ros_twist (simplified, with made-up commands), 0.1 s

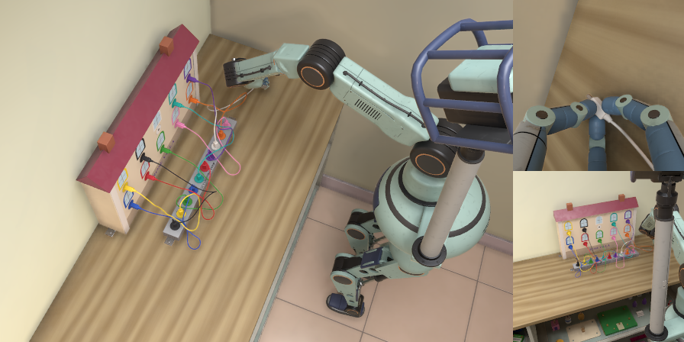R 564 -288 818, -12 -67 -73, 13 72 -68, 9, tips 0 -11 145, 13 5 146, -11 5 146. Base. Camera 185 946 2420, 14 -47 -87, -93 -36 4

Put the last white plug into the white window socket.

twist: {linear: {x: 0.000, y: -0.001, z: 0.036}, angular: {x: 0.00, y: 0.00, z: 0.00}}
gripper: {position: 0.005}
thumb: {thumb_x: 0.000, thumb_y: 0.042, thumb_z: -0.028}
index: {index_x: -0.055, index_y: -0.031, index_z: -0.054}
middle: {middle_x: 0.052, middle_y: -0.034, middle_z: -0.049}
cmd_vel: {linear: {x: 0.000, y: 0.000}, angular: {z: 0.00}}
